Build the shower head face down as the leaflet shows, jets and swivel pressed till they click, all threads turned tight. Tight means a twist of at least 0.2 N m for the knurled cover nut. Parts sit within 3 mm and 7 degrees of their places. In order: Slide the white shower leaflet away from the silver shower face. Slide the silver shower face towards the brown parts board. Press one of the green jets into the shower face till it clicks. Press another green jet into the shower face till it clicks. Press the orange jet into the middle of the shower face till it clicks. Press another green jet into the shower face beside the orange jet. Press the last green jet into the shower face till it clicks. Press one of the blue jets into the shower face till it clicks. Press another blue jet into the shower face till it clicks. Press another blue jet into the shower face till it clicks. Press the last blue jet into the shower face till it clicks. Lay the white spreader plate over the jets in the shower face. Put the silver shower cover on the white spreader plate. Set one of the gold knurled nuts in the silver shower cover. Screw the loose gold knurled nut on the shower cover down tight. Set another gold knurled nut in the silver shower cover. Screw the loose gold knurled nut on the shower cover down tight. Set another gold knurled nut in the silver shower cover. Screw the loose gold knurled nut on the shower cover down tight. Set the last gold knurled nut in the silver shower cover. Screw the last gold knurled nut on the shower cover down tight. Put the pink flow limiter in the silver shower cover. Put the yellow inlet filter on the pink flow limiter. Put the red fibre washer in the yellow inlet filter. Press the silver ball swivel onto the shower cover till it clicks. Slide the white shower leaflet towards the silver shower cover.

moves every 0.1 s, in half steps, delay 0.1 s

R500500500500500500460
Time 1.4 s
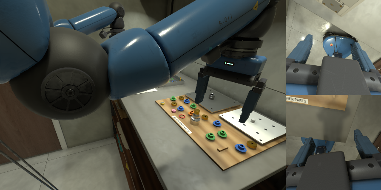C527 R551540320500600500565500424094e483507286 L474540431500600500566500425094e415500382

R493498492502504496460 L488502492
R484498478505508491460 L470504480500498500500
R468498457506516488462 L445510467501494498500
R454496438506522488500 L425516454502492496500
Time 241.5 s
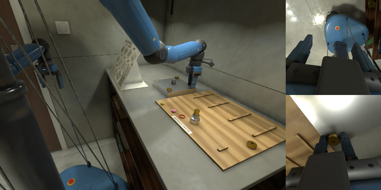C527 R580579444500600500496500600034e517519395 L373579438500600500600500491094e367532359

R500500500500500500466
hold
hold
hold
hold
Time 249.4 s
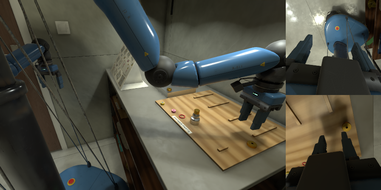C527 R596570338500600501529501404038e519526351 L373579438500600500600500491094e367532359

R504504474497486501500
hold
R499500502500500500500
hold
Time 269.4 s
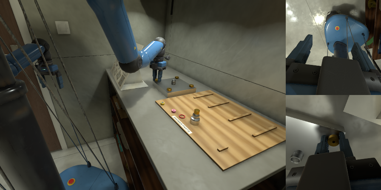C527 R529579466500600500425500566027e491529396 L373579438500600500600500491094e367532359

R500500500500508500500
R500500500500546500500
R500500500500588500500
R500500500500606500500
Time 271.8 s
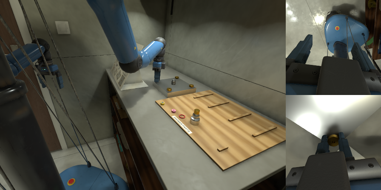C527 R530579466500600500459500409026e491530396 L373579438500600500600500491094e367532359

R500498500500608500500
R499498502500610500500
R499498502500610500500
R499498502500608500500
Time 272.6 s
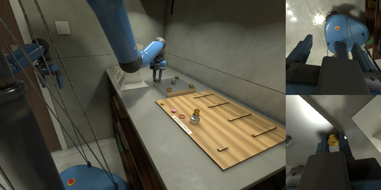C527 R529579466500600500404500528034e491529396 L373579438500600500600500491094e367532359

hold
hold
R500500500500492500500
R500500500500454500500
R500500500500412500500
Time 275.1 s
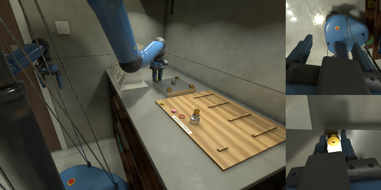C527 R529578466500600500571500570034e491529397 L373579438500600500600500491094e367532359

R500500500500392500500
R500500500500390500500
R500500500500390500500
R500498500500392500500
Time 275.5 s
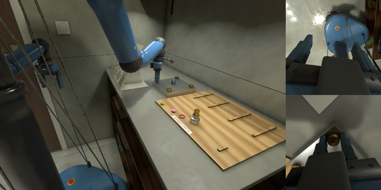C527 R529579466500600500495500600034e491529397 L373579438500600500600500491094e367532359

R500498500500392500500
R500500500500400500500
R498500499500438500500
R500498500500478500500
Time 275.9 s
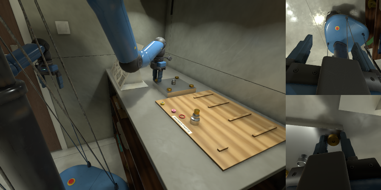C527 R529579466500600500432500573034e491529397 L373579438500600500600500491094e367532359

hold
hold
R500500500500500500466
hold
hold
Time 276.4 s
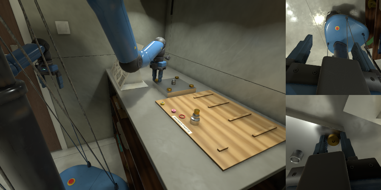C527 R529579466500600499425500566034e491529397 L373579438500600500600500491094e367532359

hold
hold
R498500499
R498500499502508501500
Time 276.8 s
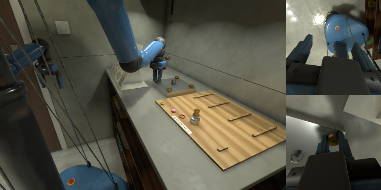C527 R529579466500600499425500566026e491529397 L373579438500600500600500491094e367532359

R498500499500548500500
R498500499500588500500
R498500499500604500500
R498500499500608500500
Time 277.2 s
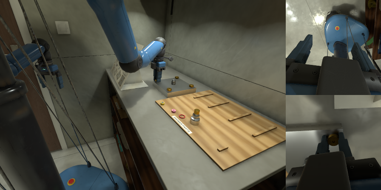C527 R530579466500600500471500596026e491529397 L373579438500600500600500491094e367532359

R498500499500610500500
R498500499500608500500
R500500500500608500500
R500500500500608500500
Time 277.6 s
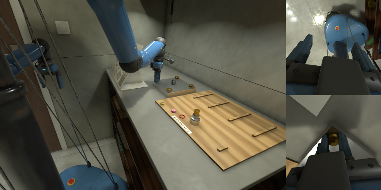C527 R530579466500600500542500591026e491529397 L373579438500600500600500491094e367532359

R499500502500610500500
R499500502500610500500
R499500502500608500500
R500500500500608500500
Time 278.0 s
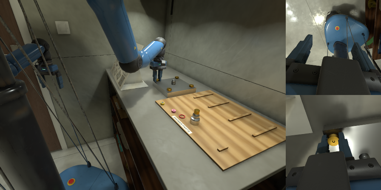C527 R529579466500600500598500519026e491529397 L373579438500600500600500491094e367532359

R500498500500608500500
R500498500500608500500
R500498500500610500500
R500498500500610500500
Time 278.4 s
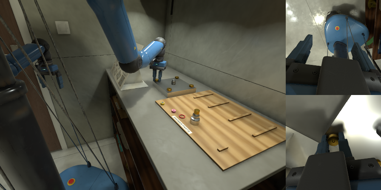C527 R529579466500600500580500440026e491530396 L373579438500600500600500491094e367532359

R500498500500608500500
R500498500500608500500
R500498500500608500500
R500498500500610500500
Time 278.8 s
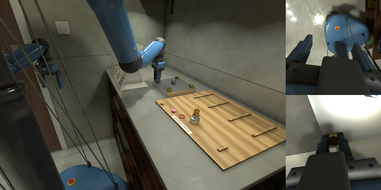C527 R529579466500600500520500402026e491530396 L373579438500600500600500491094e367532359

R500498500500610500500
R500498500500608500500
R500498500500608500500
R500498500500608500500
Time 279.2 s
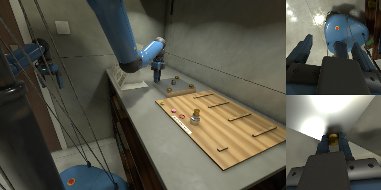C527 R529579466500600500433500426026e491530396 L373579438500600500600500491094e367532359

R500498500500608500500
R500498500500610500500
R500498500500610500500
R500498500500600500510
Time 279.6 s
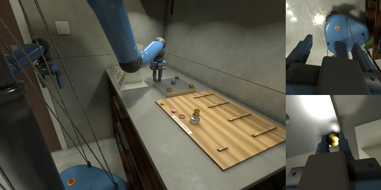C527 R529579466500600500400500501026e491529397 L373579438500600500600500491094e367532359

R500498500500562500509
R500498500500522500500
hold
R499500497500492500500
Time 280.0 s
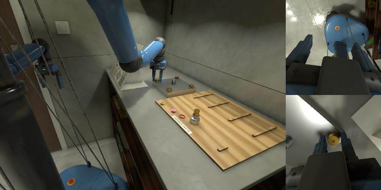C527 R529579466500600500404500528035e491529397 L373579438500600500600500491094e367532359

R499500497500452500500
R500500500500412500500
R500500500500394500500
R500500500500392500500
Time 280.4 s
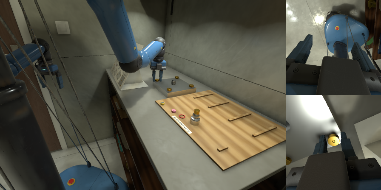C527 R529579466500600500404500473035e491529397 L373579438500600500600500491094e367532359

R500500500500392500500
R500500500500392500500
R498498499500390500500
R498498499500390500500
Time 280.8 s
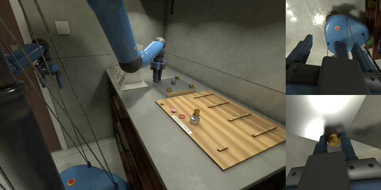C527 R529579466500600500446500416035e491529397 L373579438500600500600500491094e367532359

R500500500499392502500
R500500500499392502500
R500500500500390500500
R500500500500390500500
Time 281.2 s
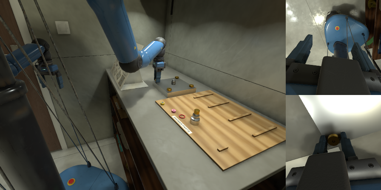C527 R529579466500600500537500407035e491529397 L373579438500600500600500491094e367532359

R500498500500392500500
R500498500500392500500
R500500500500392500500
R500500500500392500500
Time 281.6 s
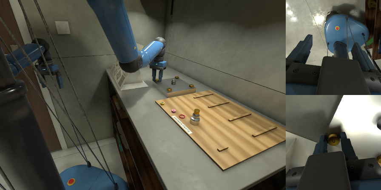C527 R529579466500600500589500455035e491529397 L373579438500600500600500491094e367532359

R500500500500390500500
R500500500500390500500
R500498500500392500500
R500498500500392500500
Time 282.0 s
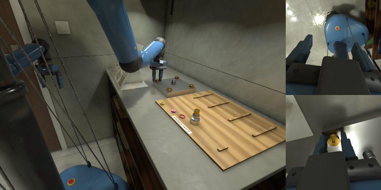C527 R529579466500600500593500536035e491529397 L373579438500600500600500491094e367532359

R500500500500390500500
R500500500500390500500
R500498500500392500500
R500498500500392500500
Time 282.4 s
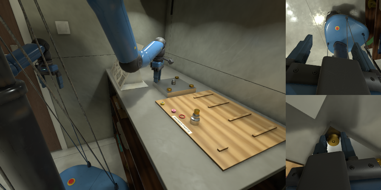C527 R529579466500600500535500594035e491529397 L373579438500600500600500491094e367532359

R500500500500392500500
R500500500502398501500
R498500499502438501500
R499500497500480500500
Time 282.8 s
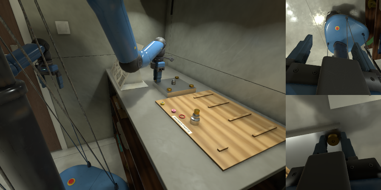C527 R529579466500600500461500592035e491529397 L373579438500600500600500491094e367532359

hold
R500500500
R500500500500500500466
hold
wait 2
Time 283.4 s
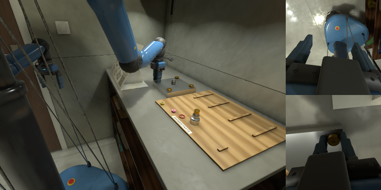C527 R529579466500600500457500590029e491529397 L373579438500600500600500491094e367532359

R500498500500508500500
R500498500500544500500
R500498500500584500500
R500498500500600500500
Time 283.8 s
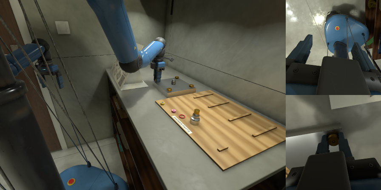C527 R529579466500600500471500596026e491529397 L373579438500600500600500491094e367532359

R500498500500602500500
R500498500500604500500
R500498500500604500500
R500498500500604500500
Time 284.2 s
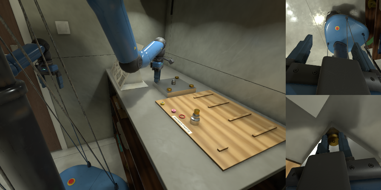C527 R529579466500600500547500588026e491529396 L373579438500600500600500491094e367532359

R500498500500604500500
R500498500500604500500
R500498500500604500500
R500498500500604500500
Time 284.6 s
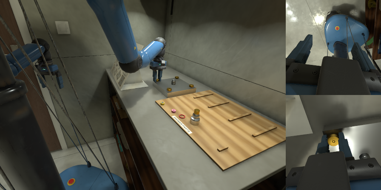C527 R529579466500600500596500528026e491529396 L373579438500600500600500491094e367532359

R500498500500604500500
R500498500500604500500
R500498500500604500500
R500498500500604500500
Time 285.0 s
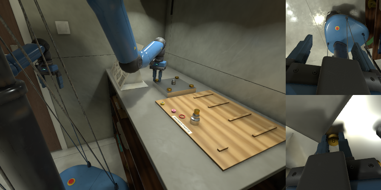C527 R529579466500600500587500451026e491529396 L373579438500600500600500491094e367532359

R500498500500604500500
R500498500500604500500
R500498500500604500500
R500498500500604500500
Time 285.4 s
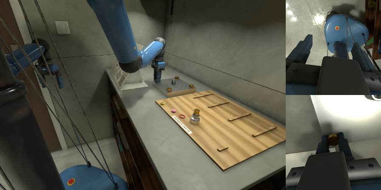C527 R529579466500600500526500403026e491529396 L373579438500600500600500491094e367532359

R500498500500600500500
R500498500500584500500
R500498500500568500500
R500498500500560500500
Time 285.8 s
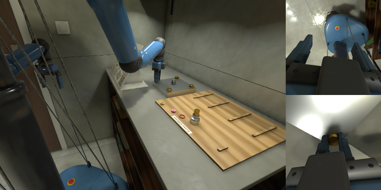C527 R529579466500600500449500414026e491529397 L373579438500600500600500491094e367532359

R500498500500558500500
R500498500500560500500
R500498500500556500500
R500498500500536500500
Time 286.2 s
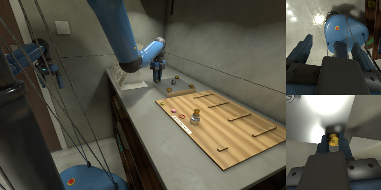C527 R529579466500600500420500440026e491529397 L373579438500600500600500491094e367532359

hold
hold
R500498500500520500500
R500498500500534500500
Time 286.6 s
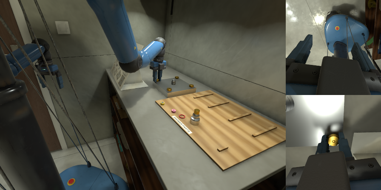C527 R529579466500600500412500453026e491529397 L373579438500600500600500491094e367532359

R500498500500526500500
hold
hold
R500498500500502500512
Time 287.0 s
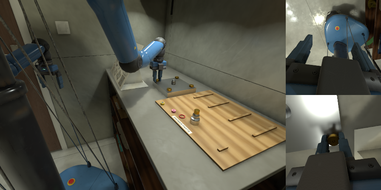C527 R529579466500600500406500466026e491529397 L373579438500600500600500491094e367532359

hold
hold
hold
hold
hold
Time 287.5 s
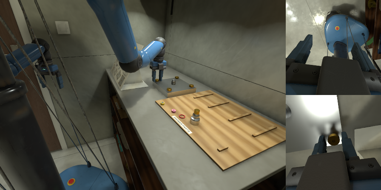C527 R529579466500600500406500467038e491529397 L373579438500600500600500491094e367532359

R498498499
R498488499
R500476500
R500468500
R503464499500496500500
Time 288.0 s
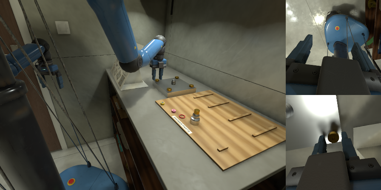C527 R529575466500600500406500467038e492529397 L373579438500600500600500491094e367532359

R516472505500474500500
R529484511500450500500
R538494515500428500500
R543498518500414500500
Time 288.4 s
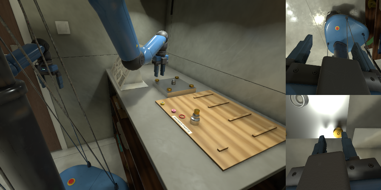C527 R535570468500600500423500436038e495526401 L373579438500600500600500491094e367532359

R546500517500408500500
R548498518500406500500
R548498518500406500500
R548498518500406500500
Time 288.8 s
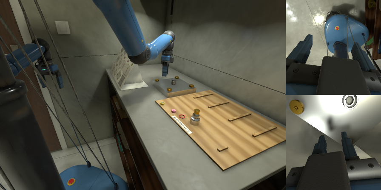C527 R545570472500600500484499401038e502521406 L373579438500600500600500491094e367532359

R548498518501406498500
R549500519503406499500
R548500518500406500500
R546498517500408500500
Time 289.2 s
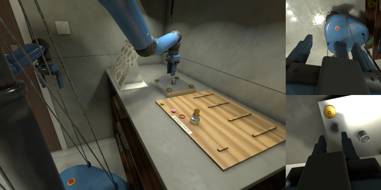C527 R556570476500600500553500415038e509513412 L373579438500600500600500491094e367532359

R540498516500412500500
R534500514501420498500
R529504511501442498500
R522508507500466500500
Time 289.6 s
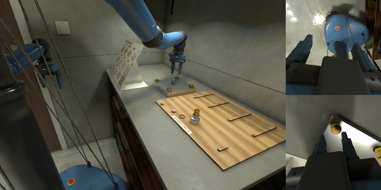C527 R564571480500600500591500458038e515504417 L373579438500600500600500491094e367532359

R511506505500484500500
R503500502
hold
hold
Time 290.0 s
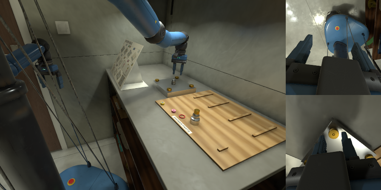C527 R566571480500600500594500465038e517502418 L373579438500600500600500491094e367532359

hold
R500500500
R500510500
R500526500
R500534500
